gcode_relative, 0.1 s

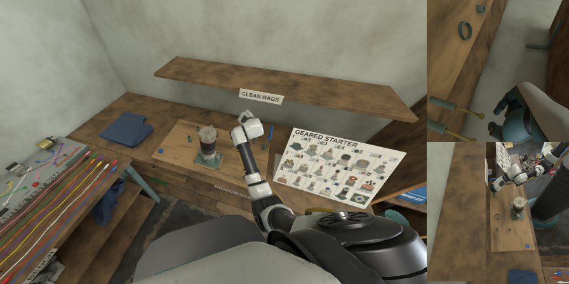R 580 -380 188, 35 -73 -59, 90 43 -1, 5, tips 16 32 123, 16 61 124, 6 43 74, -10 40 66, -21 39 60. Base. Head -15 50. Camera 68 -24 724, 62 -17 -77, -27 -96 0

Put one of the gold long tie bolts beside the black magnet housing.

G91 G1 X-0.2 Y-0.8 Z-6.9 A0.0 B0.0 C0.3 S11.7
